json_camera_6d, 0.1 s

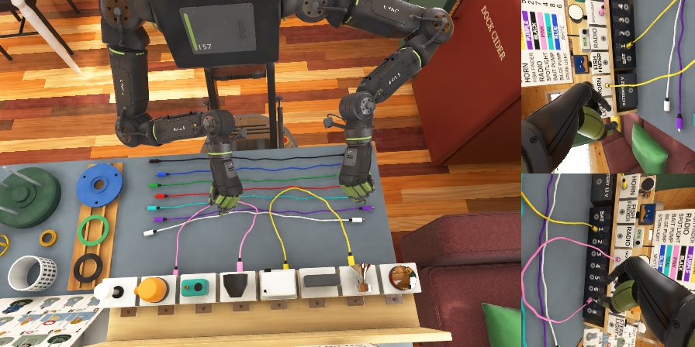R -115 87 869, -47 75 45, 70 64 -33, 12, tips 15 28 124, 15 66 126, 7 43 74, -10 40 66, -21 39 59. L 267 52 826, 59 68 43, 62 -72 30, 12, tips 15 -27 124, 15 -66 125, 6 -43 74, -10 -40 66, -21 -39 60. Base. Camera 988, -4 -37 -93
{"right": {"position": [-0.115, 0.087, 0.869], "rotation": [0.536, -0.163, 0.828, 0.699, 0.636, -0.327], "gripper": 0.012, "thumb": [0.015, 0.028, 0.124], "index": [0.015, 0.066, 0.126], "middle": [0.007, 0.043, 0.074], "ring": [-0.010, 0.040, 0.066], "little": [-0.021, 0.039, 0.059]}, "left": {"position": [0.267, 0.052, 0.826], "rotation": [-0.518, -0.089, 0.851, 0.620, -0.725, 0.302], "gripper": 0.012, "thumb": [0.015, -0.027, 0.124], "index": [0.015, -0.066, 0.125], "middle": [0.006, -0.043, 0.074], "ring": [-0.010, -0.040, 0.066], "little": [-0.021, -0.039, 0.060]}, "base": [0.000, 0.000, 0.000]}

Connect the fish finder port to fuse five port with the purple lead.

{"right": {"position": [-0.162, 0.091, 0.883], "rotation": [0.594, -0.077, 0.801, 0.579, 0.732, -0.360], "gripper": 0.012, "thumb": [0.015, 0.028, 0.124], "index": [0.015, 0.066, 0.126], "middle": [0.007, 0.043, 0.073], "ring": [-0.010, 0.040, 0.066], "little": [-0.021, 0.039, 0.059]}, "left": {"position": [0.279, 0.055, 0.847], "rotation": [-0.563, -0.024, 0.826, 0.520, -0.788, 0.331], "gripper": 0.012, "thumb": [0.015, -0.027, 0.124], "index": [0.015, -0.065, 0.125], "middle": [0.006, -0.043, 0.074], "ring": [-0.010, -0.040, 0.066], "little": [-0.021, -0.039, 0.060]}, "base": [0.000, 0.000, 0.000]}
